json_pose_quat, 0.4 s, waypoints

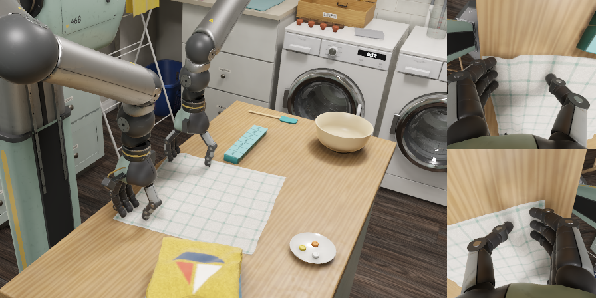R 379 -177 22, -2 0 -100, -100 6 2, 28, tips 0 -24 145, 23 22 146, 0 22 147, -23 22 147. L 364 94 21, -2 0 -100, 99 11 -2, 82, tips 0 51 145, 23 -48 147, 0 -49 147, -23 -49 147. Base. Camera 915 -909 708, -36 79 -50, 89 44 6
{"right": {"position": [0.379, -0.177, 0.022], "rotation": [0.007, 0.685, -0.728, -0.008], "gripper": 0.028, "thumb": [0.000, -0.024, 0.145], "index": [0.023, 0.022, 0.146], "middle": [0.000, 0.022, 0.147], "ring": [-0.023, 0.022, 0.147]}, "left": {"position": [0.364, 0.094, 0.021], "rotation": [0.009, -0.666, -0.746, 0.006], "gripper": 0.082, "thumb": [0.000, 0.051, 0.145], "index": [0.023, -0.048, 0.147], "middle": [0.000, -0.049, 0.147], "ring": [-0.023, -0.049, 0.147]}, "base": [0.000, 0.000, 0.000]}

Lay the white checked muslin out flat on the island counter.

{"right": {"position": [0.378, -0.177, 0.045], "gripper": 0.030, "index": [0.023, 0.023, 0.146], "middle": [0.000, 0.022, 0.146], "ring": [-0.023, 0.022, 0.146]}, "left": {"position": [0.365, 0.094, 0.045], "rotation": [0.009, -0.666, -0.746, 0.007], "gripper": 0.081, "thumb": [0.000, 0.050, 0.145]}}
